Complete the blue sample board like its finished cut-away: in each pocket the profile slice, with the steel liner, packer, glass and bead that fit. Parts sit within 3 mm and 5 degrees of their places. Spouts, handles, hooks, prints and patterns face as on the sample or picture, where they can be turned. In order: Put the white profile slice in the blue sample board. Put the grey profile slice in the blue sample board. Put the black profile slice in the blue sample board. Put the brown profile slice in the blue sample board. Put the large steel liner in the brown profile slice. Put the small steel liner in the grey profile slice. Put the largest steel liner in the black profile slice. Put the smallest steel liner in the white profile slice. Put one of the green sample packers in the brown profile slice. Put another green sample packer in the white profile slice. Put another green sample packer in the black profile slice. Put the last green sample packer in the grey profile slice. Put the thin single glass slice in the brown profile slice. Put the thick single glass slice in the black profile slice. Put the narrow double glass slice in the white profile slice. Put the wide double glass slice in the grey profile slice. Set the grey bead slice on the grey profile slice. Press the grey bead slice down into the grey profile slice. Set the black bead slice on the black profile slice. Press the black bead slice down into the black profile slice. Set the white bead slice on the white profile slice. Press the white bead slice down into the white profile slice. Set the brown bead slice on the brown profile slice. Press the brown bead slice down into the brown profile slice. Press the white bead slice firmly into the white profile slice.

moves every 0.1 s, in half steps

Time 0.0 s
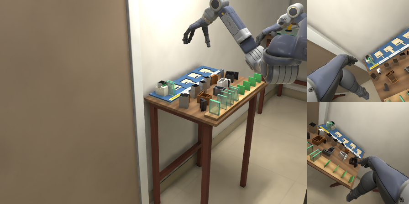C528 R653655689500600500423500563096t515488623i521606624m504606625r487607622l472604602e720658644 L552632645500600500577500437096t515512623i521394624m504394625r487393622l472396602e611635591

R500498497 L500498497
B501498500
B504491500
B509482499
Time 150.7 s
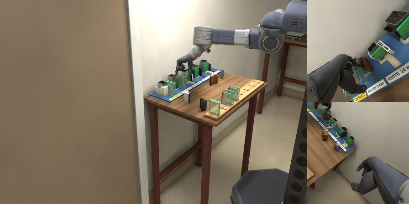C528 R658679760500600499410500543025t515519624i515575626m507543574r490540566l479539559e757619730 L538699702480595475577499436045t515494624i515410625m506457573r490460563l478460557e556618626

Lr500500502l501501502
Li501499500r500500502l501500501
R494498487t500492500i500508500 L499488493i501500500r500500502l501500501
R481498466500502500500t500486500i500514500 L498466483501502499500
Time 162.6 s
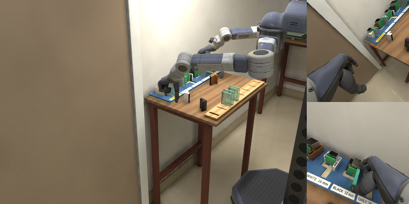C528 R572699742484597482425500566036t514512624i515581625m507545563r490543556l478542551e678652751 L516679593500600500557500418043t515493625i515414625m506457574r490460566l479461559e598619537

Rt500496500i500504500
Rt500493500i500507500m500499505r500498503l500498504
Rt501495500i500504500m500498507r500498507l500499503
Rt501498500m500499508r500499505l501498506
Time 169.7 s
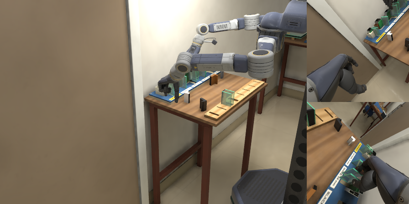C528 R553694713502598522437518425009t516529624i515563625m506545562r490542556l478542551e642632736 L516679593500600500557500418043t515493625i515414625m506457574r490460566l479461559e598619537

R495504512
R498500504
hold
R503498500
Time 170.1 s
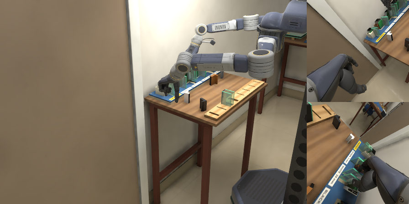C528 R552695715502597522436518425009t516529624i515563625m506545562r490542556l478542551e641633735 L516679593500600500557500418043t515493625i515414625m506457574r490460566l479461559e599619537

hold
hold
R502506509503498500500
R501514513506496500500
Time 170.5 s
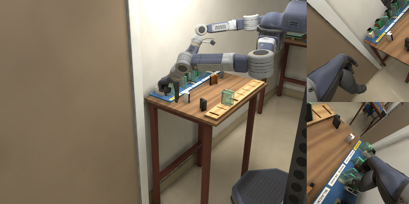C528 R552695715502597523436519425009t516529624i515563625m506545562r490542556l478542551e641633735 L516679593500600500557500418043t515493625i515414625m506457574r490460566l479461559e598619537

R501516513506496500500
R500514508
R503512506
R503510503
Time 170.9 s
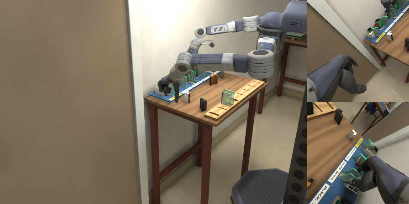C528 R551699718502597526438521424009t516529624i515563625m506545562r490542556l478542551e640634733 L516679593500600500557500418043t515493625i515414625m506457574r490460566l479461559e598619537

R503506503
R503504500
R503502497
R502500496
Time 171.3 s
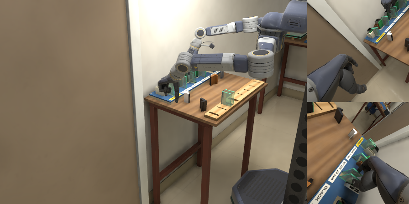C528 R551701718501597526438521425009t516529624i515563625m506545562r490542556l478542551e640635733 L516679593500600500557500418043t515493625i515414625m506457574r490460566l479461559e598619537

R500498494
R500498497499502501500
R507498505491502508500
R514498512484500515500e534516532
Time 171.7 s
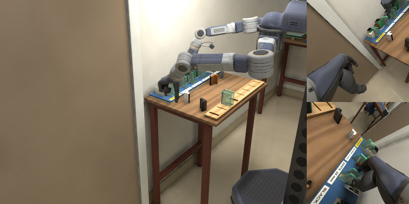C528 R551701717500597523437518425009t515529624i515563625m506545562r490542556l478542551e641636734 L516679593500600500557500418043t515493625i515414625m506457574r490460566l479461559e598619537

R518498517481498517500
R516500515481498515500
R511500509487498509500
R507500505494498503500
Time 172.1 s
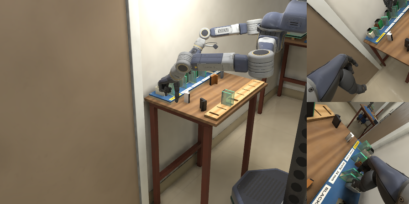C528 R553701720489599511437502423009t516529624i515563625m506545562r490542556l478542551e649641740 L516679593500600500557500418043t515493625i515414625m506457574r490460566l479461559e598619537

R504500502497498497500
R504502502497500497500
R504500502499500499500
R504500502
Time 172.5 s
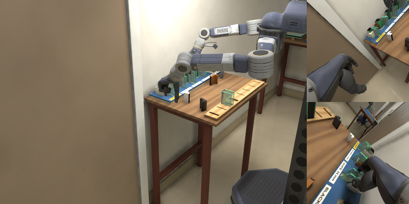C528 R553702720491599509437501422009t516529624i515563625m506545562r490542556l478542551e648641739 L516679593500600500557500418043t515493625i515414625m506457574r490460566l479461559e598619537

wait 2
Rt500512497i502489497
R503498500t500504499i501496499
Rt500499500i500501500
Rt500498500i500502500
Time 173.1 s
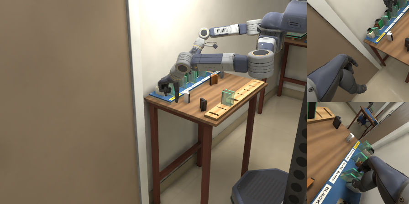C528 R553701720491599509437501422012t516528624i515564625m506545562r490542556l478542551e648641739 L516679593500600500557500418043t515493625i515414625m506457574r490460566l479461559e598619537

Rt500497500i500503500
Rt500496500i500504500
Rt500495500i500505500m500499505r500500503l501498502
Rt500497500m500498507r500499504l500499503
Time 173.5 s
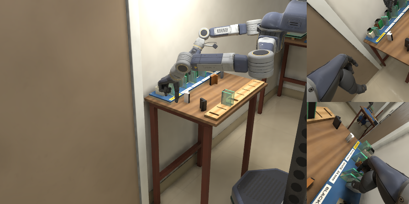C528 R553702720491599509437501422018t515523624i515569625m506544565r490542557l478541552e648641739 L516679593500600500557500418043t515493625i515414625m506457574r490460566l479461559e598619537

R504494499m500498508r500498507l501498506
R504474499m500500507r500500504l500499503
R507454493t500496500i500504500r500500504l501498503
R522448464t500492500i500508500m500500502r500500502l501499503
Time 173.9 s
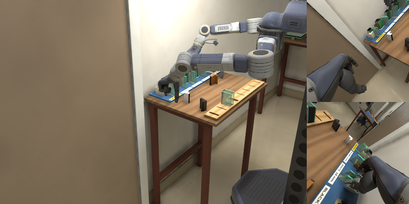C528 R554695719491599509437501422022t515521624i516572625m506544573r490541563l478539557e649639740 L516679593500600500557500418043t515493625i515414625m506457574r490460566l479461559e598619537

R539454436t500493500m500500502r500500502e524480527
R551466419499502499500r500500502e527480527
R554480414e523488520
R554486411r500499501e518494514
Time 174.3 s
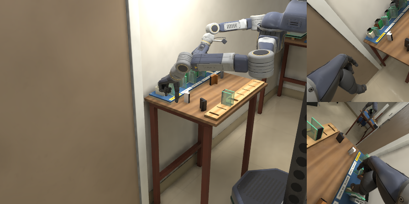C528 R564689701492599509437501423030t515516624i515578625m506543574r490541565l479539559e655635746 L516679593500600500557500418043t515493625i515414625m506457574r490460566l479461559e598619537

R552490411e507490507
R553494412e500490503
R554496411497500500500e497492500
R554496411e490492495
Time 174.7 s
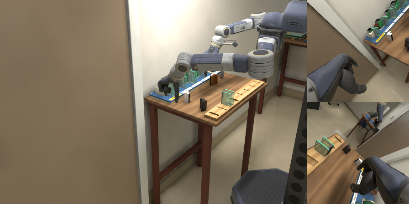C528 R575688682492599508437501423030t515515624i515578625m506543574r490540566l479539559e656633747 L516679593500600500557500418043t515493625i515414625m506457574r490460566l479461559e598619537

R554500411e484492491
R554502411499502499500e478498485
R553504412e473502479
R553510412e469508474
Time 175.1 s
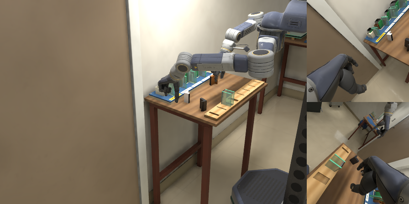C528 R586689662492599508436501423030t515515624i515578625m506543574r490540566l479539559e651632744 L516679593500600500557500418043t515493625i515414625m506457574r490460566l479461559e598619537

R551514414e465514467
R544516429e470516470
R534518448e479516476
R521516470e488514484
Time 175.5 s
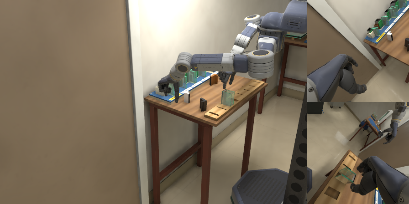C528 R594693648492599508436501423030t515515624i515578625m506543574r490540566l479539559e645635738 L516679593500600500557500418043t515493625i515414625m506457574r490460566l479461559e598619537

R511512485499500501500e495510491
R504508496
hold
hold
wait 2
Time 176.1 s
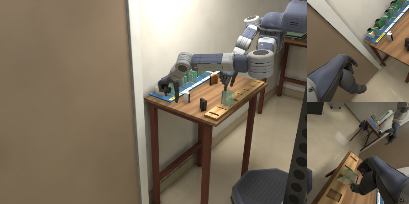C528 R595694647492599507436500423030t515515624i515578625m506543574r490540566l479539559e644637737 L516679593500600500557500418043t515493625i515414625m506457574r490460566l479461559e598619537

R501516499500502500500
R501534499t500501500i500499500
R503538500t500506500i500495500m500500499
R503534500t500503500i500497500m500500501
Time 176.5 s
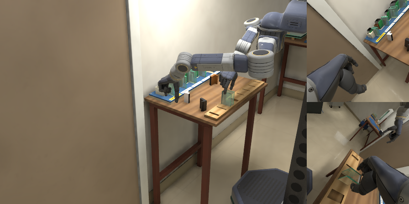C528 R594700647492599507435500424029t515516624i515577626m506543574r490540566l479539559e645641736 L516679593500600500557500418043t515493625i515414625m506457574r490460566l479461559e598619537

R503522500t500505500i500495500m500500501
R504512499t500504500i500495500m500500501
hold
R503500500t500504500i500495500
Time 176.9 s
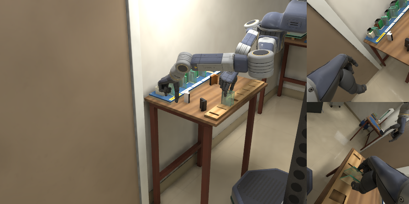C528 R594703647492599507435500424021t515522624i516572626m506543575r490540566l479539559e646643735 L516679593500600500557500418043t515493625i515414625m506457574r490460566l479461559e598619537

Rt500504500i500499500
Rt500499500i500499500
Rt500507499i500491498m500500498r500500499
Rt501514497i502483496m500500497r500500497l500501498
R501496501t501521494i502478493m500500497l501500497
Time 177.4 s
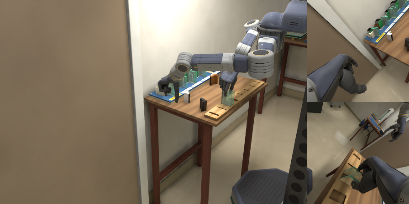C528 R594703647492599507435500424018t515523624i515570625m506543573r490540565l479539559e646643736 L516679593500600500557500418043t515493625i515414625m506457574r490460566l479461559e598619537

R502476509i503480494m500500497r500500497e500480508
R502456523t502522494i503479494m500500497r500500497l501501497e503464519
R500446551501500499500t502521494m500500497l500500498
R497444578503500497500m500500497r500500497l500500498
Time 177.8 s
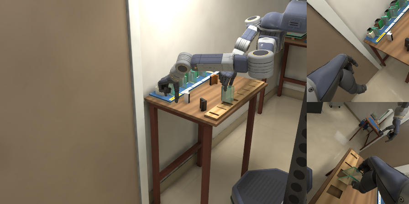C528 R594696653492599508435501424017t515524624i516569625m506543569r490540561l479540555e648637740 L516679593500600500557500418043t515493625i515414625m506457574r490460566l479461559e598619537

R495450593503500497500m500500497r500501497l500500498
R496464598503500497500
R496474600m500500497r500501497l500501498
R494478602504500499500e560482537
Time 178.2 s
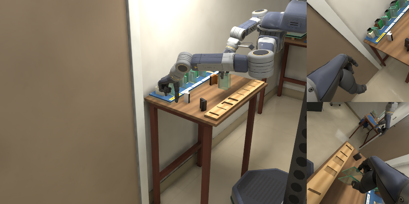C528 R593688674494599509435503424017t515524624i516569625m506544566r490541558l479540553e660630751 L516679593500600500557500418043t515493625i515414625m506457574r490460566l479461559e598619537

R493482603504500499500e552480528
R494486604504500499500m500501498r500501499l500501499
R494490604503500497500
R496494603503500497500
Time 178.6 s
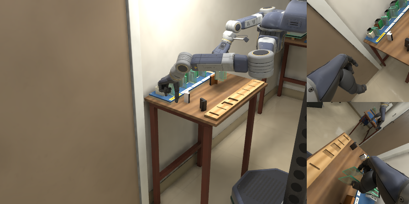C528 R591685696495599512435506424017t515524624i516569625m506544564r490542557l478541551e672628756 L516679593500600500557500418043t515493625i515414625m506457574r490460566l479461559e598619537

R496496603504500499500m500501499r499501499l500501499
R494498604504500499500e529500509
R494500604504500499500e521500505
R494502604504500499500e517502504
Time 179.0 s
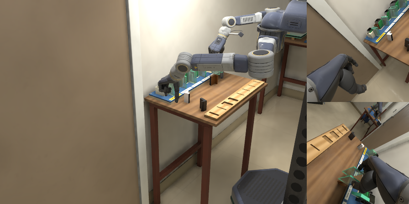C528 R589684719496599514435508424018t515524624i516569625m506545563r489543556l478542550e679629758 L516679593500600500557500418043t515493625i515414625m506457574r490460566l479461559e598619537

R494508604504500499500
R496512603
R496516603504500499500
R496522598e486506496
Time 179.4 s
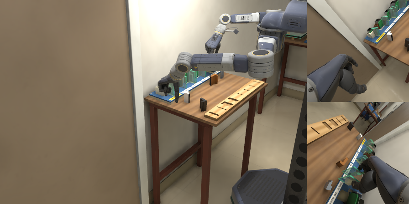C528 R588687742497599516435511424018t515524624i516569625m506545563r489543556l478542550e681631758 L516679593500600500557500418043t515493625i515414625m506457574r490460566l479461559e598619537

R497528578504500499500
R498528555
R500524530
R501516513
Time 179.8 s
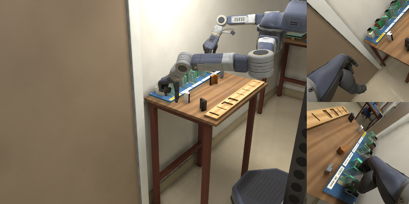C528 R587693755498598518436512425018t515524624i516569625m506545563r489543556l478542550e678634757 L516679593500600500557500418043t515493625i515414625m506457574r490460566l479461559e598619537

R501508504
hold
hold
hold
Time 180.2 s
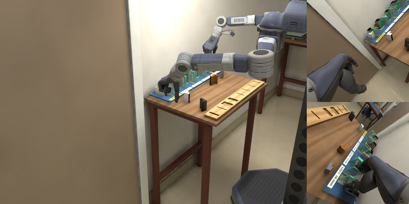C528 R587695756498598518436513425018t515524624i516569625m506545563r489543556l478542550e678634757 L516679593500600500557500418043t515493625i515414625m506457574r490460566l479461559e598619537

hold
R501506507504500502500
R501512513507500505500
R501516513
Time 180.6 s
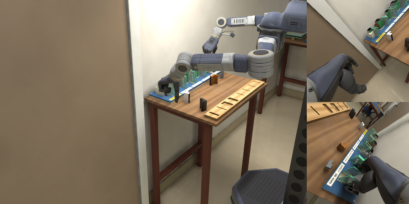C528 R586697758496598521435514425018t515524624i516569625m506545563r489543556l478542550e678635757 L516679593500600500557500418043t515493625i515414625m506457574r490460566l479461559e598619537

R501514510
R500512506
R503510503
R504508502
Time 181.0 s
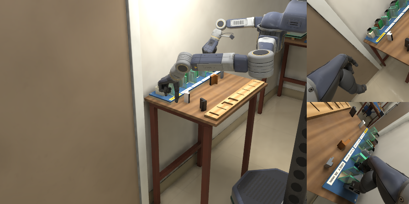C528 R586700759496598521435514425018t515524624i516569625m506545563r489543556l478542550e677637756 L516679593500600500557500418043t515493625i515414625m506457574r490460566l479461559e598619537

R503506500
hold
R500500497
R499500496501502501500
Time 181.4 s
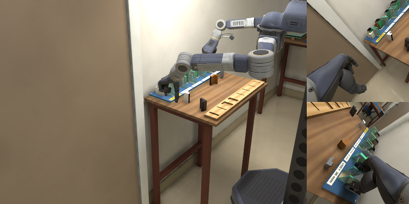C528 R586700759496598521435514425018t515524624i516569625m506545563r489543556l478542550e677637756 L516679593500600500557500418043t515493625i515414625m506457574r490460566l479461559e598619537

R500500494500504503500
R506498500494502505500
R509498508490500509500
R511500512487500512500t504521495
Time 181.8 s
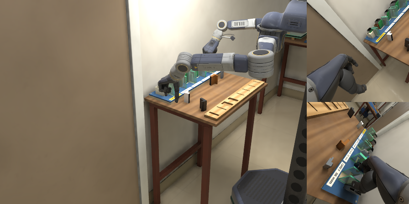C528 R586701759492598517434507426018t515524624i516569626m506545563r489543556l478542550e679639756 L516679593500600500557500418043t515493625i515414625m506457574r490460566l479461559e598619537

R512502511485498511500e511516498
R508500506
R505500503496498501500
R504502502
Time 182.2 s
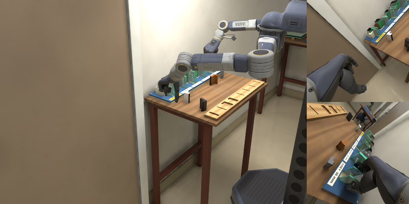C528 R587701760488599510435500424018t517524624i516569625m506545563r489543556l478542550e681642756 L516679593500600500557500418043t515493625i515414625m506457574r490460566l479461559e598619537

R503502500497500497500
R503502500
R503500500
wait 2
Rt501511498i501489498
Rt499500500i500499500
Rt500498500i500501500
Rt500497500i500503500
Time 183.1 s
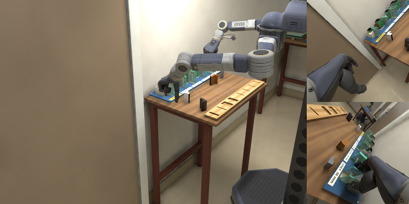C528 R587701760490599510435500424021t516522625i516571626m506545563r489543556l478542550e680642755 L516679593500600500557500418043t515493625i515414625m506457574r490460566l479461559e598619537

Rt500497500i500503500
Rt500494500i500506500m500499503r500499502l500499501
Rt500496500m500499506r501497503l501498505
Rr500498506l501499504
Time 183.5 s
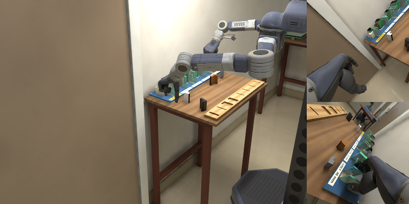C528 R587702761490599510435500424028t516517625i516577626m506544567r490541558l478540553e680642755 L516679593500600500557500418043t515493625i515414625m506457574r490460566l479461559e598619537

Rt499499500m500500506r500499504l501499506
R503484500t499500500m500500505r500500503
R503460500i499500500m500499505r500501504l501499504
R515450487500496500500t500502500i500498500r500500504
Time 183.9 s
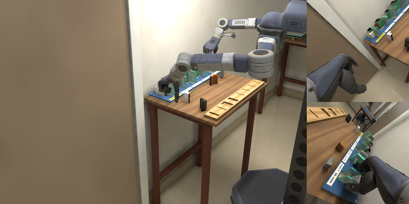C528 R587696760489599510435500424028t515517625i515577626m506544573r490540563l479539558e680640756 L516679593500600500557500418043t515493625i515414625m506457574r490460566l479461559e598619537

R540456461503490503500r500500502e547484514
R563476441504486504500m500500501r500500502l500500501e570494512
R573504432503484506500i500499500e575514503
R566528438501484504500r500500501
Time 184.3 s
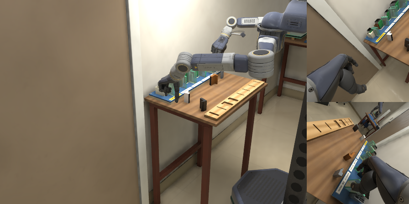C528 R600694748485598511443501418026t515518625i516575626m506543574r490540566l479539560e694639758 L516679593500600500557500418043t515493625i515414625m506457574r490460566l479461559e598619537

R546540456501486504500
R527540476501490501500
R512530489
R504516496500498500500
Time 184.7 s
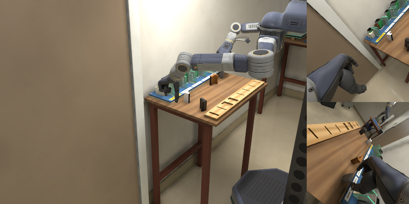C528 R605701743483598511448501415026t515518625i515575626m506543574r490540566l479539560e700645756 L516679593500600500557500418043t515493625i515414625m506457574r490460566l479461559e598619537

hold
R503500500
hold
hold
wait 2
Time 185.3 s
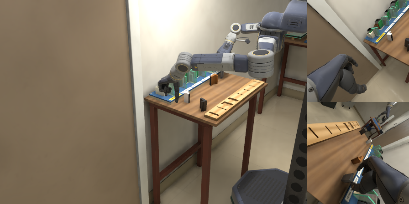C528 R605702743483598511448501414026t515518625i515575626m506543574r490540566l479539560e700646756 L516679593500600500557500418043t515493625i515414625m506457574r490460566l479461559e598619537

R503514500499498501500
R504526499500496503500t500501500i500498500
R504530499i500499500e496512496
R503526500500498500500t500505500i500495500e496506498
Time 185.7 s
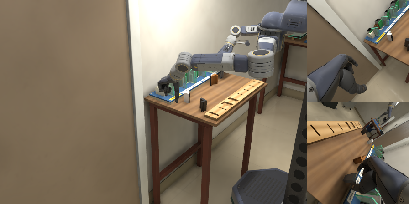C528 R605706743482598510450500413025t515519625i516574626m506543574r490540566l479539560e700648755 L516679593500600500557500418043t515493625i515414625m506457574r490460566l479461559e598619537

R503518500t500505500i500494500
R503508500t500505500i500494500
R501502501t500505500i500493500
Rt500505500i500493500
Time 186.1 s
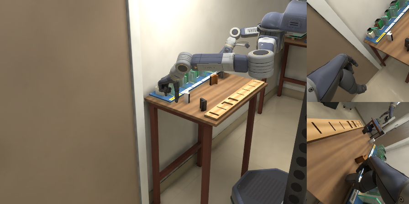C528 R605709743482598510450500413016t515524625i516568626m506543574r490540566l479539560e699649754 L516679593500600500557500418043t515493625i515414625m506457574r490460566l479461559e598619537

Rt500502500i500498500
Rt500507498i500492497m500500499l500500499
Rt501514496i502486495m500500497r500500497l500500497
Rt502520494i503481493l501500497
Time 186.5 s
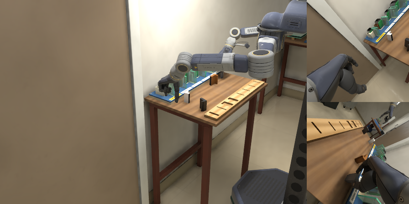C528 R605709743482598510450500413014t515525625i515566625m506543573r490540565l478539559e699649754 L516679593500600500557500418043t515493625i515414625m506457574r490460566l479461559e598619537

R503498500501502501500i503482494m500500497r500500497
R503488497501508501500t501519495m500500497r500500497l501501498
R503476497501518504500m500500497l501501498
R500462500503528506500m500500497r500500497l500500498
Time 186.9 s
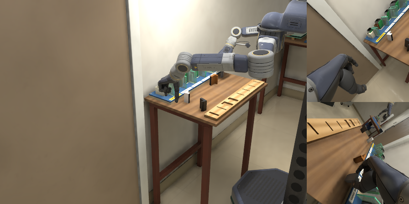C528 R605706743481598512445500417014t515525624i516565625m507544569r490540561l479540556e702648754 L516679593500600500557500418043t515493625i515414625m506457574r490460566l479461559e598619537

R500454500505534506500m500500497r500500497l500500498
R499450499505536506500e526468509
R496450498505538506500m500500497r500501497l500501498e521460511
R493450501505538506500
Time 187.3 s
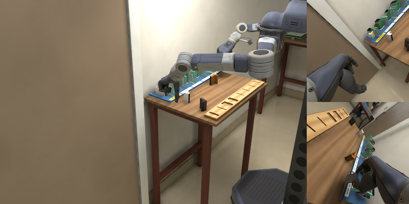C528 R604696743482596521425500434014t515525624i516565625m507544566r490540559l479540553e708642756 L516679593500600500557500418043t515493625i515414625m506457574r490460566l479461559e598619537

R489452502505538506500t502519495m500500497l500501498
R486452502507538505500
R483454502507538505500m500501498r500501499
R481454503508538503500
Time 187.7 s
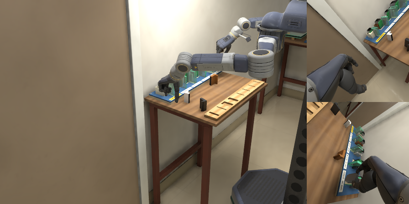C528 R600686744486594531409500458014t515525624i515565625m507544563r490541557l478541552e706635758 L516679593500600500557500418043t515493625i515414625m506457574r490460566l479461559e598619537

R478456506508538503500
R473460508508538503500m500501500r499501499l500501499
R468464510507538502500
R463470509507538502500
